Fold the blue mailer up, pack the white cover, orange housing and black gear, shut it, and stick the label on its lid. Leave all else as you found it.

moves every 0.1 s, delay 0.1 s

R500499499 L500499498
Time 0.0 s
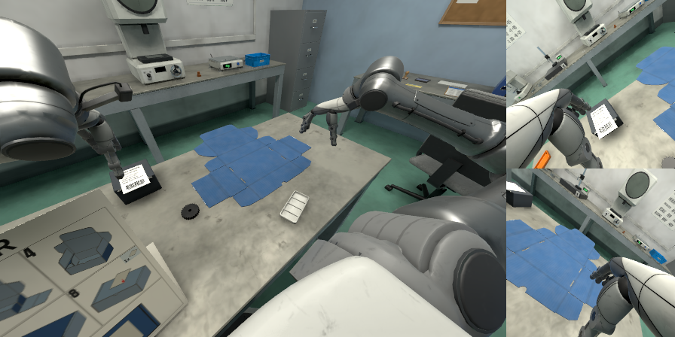C543 R557581378500600500436500576104t509490633i525612635m507613635r489613631e635556300 L420564326500600500564500423104t509510633i525388635m507387635r489387631e370532248 E460542

R500497499 L500498498
R500493498e500494501 L500494499e501495501
R500488498e500489501 L500488499e500490501
R500484498e500483501 L500483498e500485501
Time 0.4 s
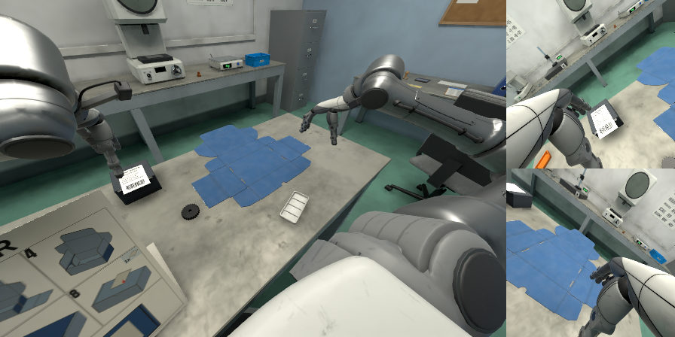C543 R557580378500600500436500576104t509490633i525612635m507613635r489613631e635556300 L420564326500600500564500423104t509510633i525388635m507387635r489387631e370532248 E460542

R500480499e500480501 L500480498e500481501
R500475499e499477502 L500476498e501478501
R500472499e499477503 L500473499e501477501
R500476498e499478502 L499476499e501478501
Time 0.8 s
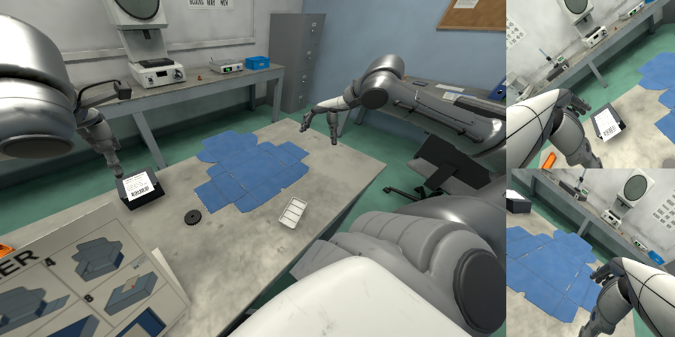C543 R557580378500600500436500576104t509490633i525612635m507613635r489613631e635557301 L420563326500600500564500423104t509510633i525388635m507387635r489387631e370533248 E460542

R500477498e500478501 L499477498e500479501
R500477498e500477501 L500478498e500479501
R500476498e499477501 L500476498e501478501
R500479499e500479501 L500479499e501480501
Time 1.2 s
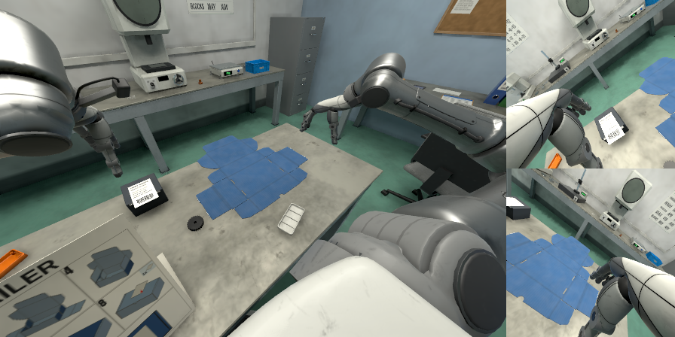C543 R557579378500600500436500576104t509490633i525612635m507613635r489613631e635556301 L420563325500600500564500423104t509510633i525388635m507387635r489387631e370531248 E460542

R500481499e499481501 L500481499e500482501
R499479499e499479501 L500480499e500481501
R499477498e500478501 L500478498e500479501
R500477498e500477501 L500478498e500479501
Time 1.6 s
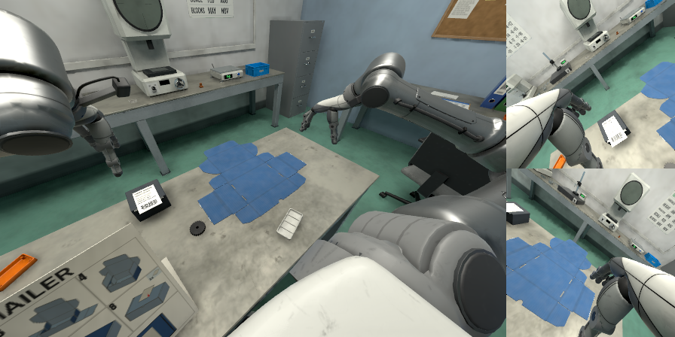C543 R557579378500600500436500576104t509490633i525612635m507613635r489613631e634557301 L420562326500600500564500423104t509510633i525388635m507387635r489387631e370532248 E460542

R500477498e500477500 L500478498e500479501
R500476498e500477501 L500476498e501478501
R500479498e500479501 L500478498e501480501
R500480499e500480501 L500480498e500482501
